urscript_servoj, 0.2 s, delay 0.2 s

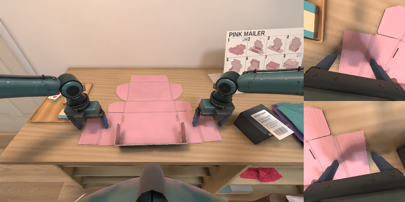R joints 95 45 -120 97 93 -62 48, 467 -230 15, -1 5 -100, 3 -100 -5, 100. L joints 96 48 -120 100 92 -62 51, 454 241 15, 0 -5 -100, 2 -100 5, 99. Torso joints 318. Base. Head 0 45. Camera 110 0 498, 71 0 -70, 0 -100 0
servoj([1.6624, 0.7831, -2.0870, 1.6856, 1.6261, -1.0829, 0.8346]) # right
rq_move(24) # right
servoj([1.6747, 0.8403, -2.1013, 1.7443, 1.6052, -1.0740, 0.8910]) # left
rq_move(25) # left
set_torso([0.318])
set_base([0.000, 0.000, 0.0000])
set_head([0.0008, 0.7810])

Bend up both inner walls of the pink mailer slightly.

servoj([1.6542, 0.7515, -2.0780, 1.6848, 1.6222, -1.0829, 0.8676]) # right
servoj([1.6662, 0.8075, -2.0920, 1.7449, 1.6008, -1.0746, 0.9263]) # left
rq_move(24) # left
set_base([0.000, 0.000, 0.0001])
